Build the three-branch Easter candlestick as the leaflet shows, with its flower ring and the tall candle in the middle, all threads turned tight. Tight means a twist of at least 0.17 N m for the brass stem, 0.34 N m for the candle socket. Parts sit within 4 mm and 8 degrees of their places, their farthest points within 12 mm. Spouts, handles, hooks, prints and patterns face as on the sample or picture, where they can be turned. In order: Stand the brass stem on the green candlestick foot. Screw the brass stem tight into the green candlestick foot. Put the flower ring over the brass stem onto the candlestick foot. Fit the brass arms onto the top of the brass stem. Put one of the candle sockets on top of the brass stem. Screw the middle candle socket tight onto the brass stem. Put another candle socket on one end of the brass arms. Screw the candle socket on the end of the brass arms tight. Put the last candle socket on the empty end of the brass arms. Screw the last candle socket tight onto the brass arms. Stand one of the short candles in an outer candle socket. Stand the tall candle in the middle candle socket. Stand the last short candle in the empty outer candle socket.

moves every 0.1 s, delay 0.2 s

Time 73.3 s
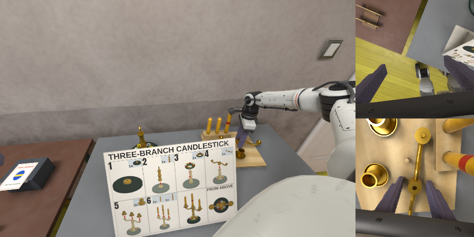C536 R581647390500600500517500599050e597545325 L404558282500600500579500562128e391502209 E462537

R500500500500500500465
hold
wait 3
R500489500
R499476500
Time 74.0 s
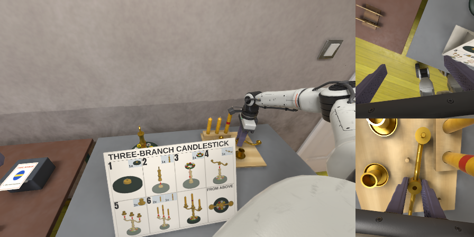C536 R581647390500600500517500599029e597545325 L404558282500600500579500562128e391502209 E462537

R494460500500499500500
R487450499500497500500
R470452497500495500500
R454461494500493500500
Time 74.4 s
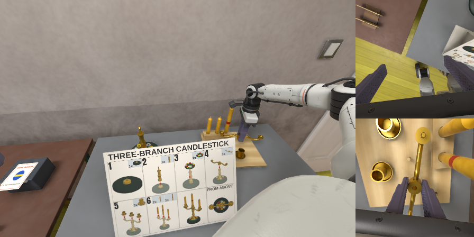C536 R578632390500600500515500599029e601542321 L404558282500600500579500562128e391502209 E462537

R444468493500491501500
R441472493500489501500e483490513
R440475492500488500500e477487516
R440477492500487500500
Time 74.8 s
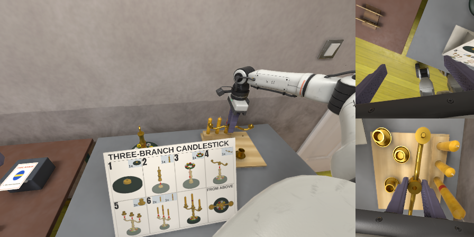C536 R556618387500600500502500600029e597540325 L404558282500600500579500562128e391502209 E462537

R441478492500487501500
R440479492500488501500
R440480491500488500500
R439481492500488500500
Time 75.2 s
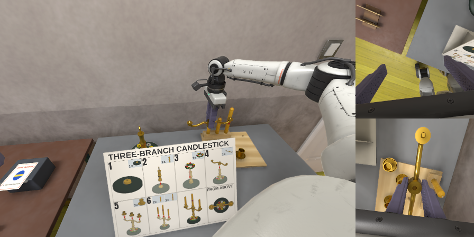C536 R529609383500600500482500598029e584535332 L404558282500600500579500562128e391502209 E462537

R439482492500488501500
R439483491500488501500e454490511
R440485492500487500500e452490507
R439486492500487500500e448492504
